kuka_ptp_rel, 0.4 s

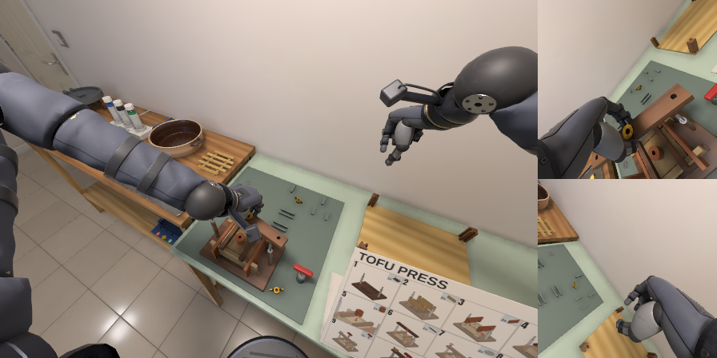R joints 87 56 -63 119 67 -93 58, 514 -220 1223, 0 0 -100, 100 0 0, 17, tips 15 24 124, 15 69 125, 6 43 74, -10 40 66, -22 39 60. L joints 117 32 -137 132 35 -49 91, 440 98 1030, 9 11 -99, -84 54 -1, 27, tips 15 -26 124, 24 -68 125, 6 -68 125, -10 -43 56, -22 -41 51. Torso joints 803. Base. Camera 130 8 1515, 69 7 -72, 10 -99 0

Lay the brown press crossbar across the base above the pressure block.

R: PTP_REL {A1 0.11, A2 -0.03, A3 0.06, A4 -0.03, A5 0.10, A6 -0.11, A7 -0.02}
R: GRIP(16.2)
L: PTP_REL {A1 -9.65, A2 6.51, A3 4.94, A4 1.90, A5 -3.02, A6 -10.87, A7 0.82}
L: GRIP(12.0)
SET_torso({t1 -0.9})
